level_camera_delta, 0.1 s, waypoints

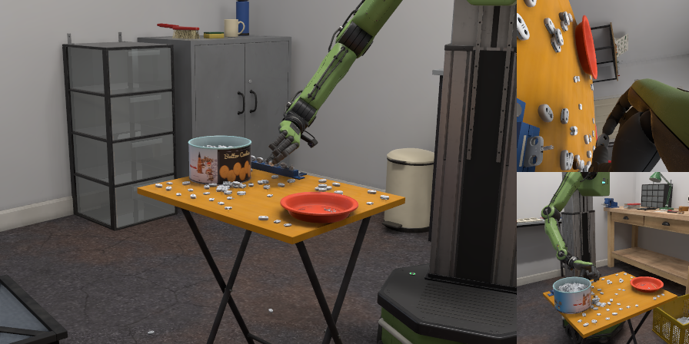R 31 393 1669, -66 64 -40, 27 -29 -92, 8, tips 18 30 107, 18 62 108, 7 44 69, -10 41 62. Base. Camera 444, 0 24 97, 100 -1 0

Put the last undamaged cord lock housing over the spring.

R508497513499488519496t500501499i500497499m500500500r500500499 B500500500
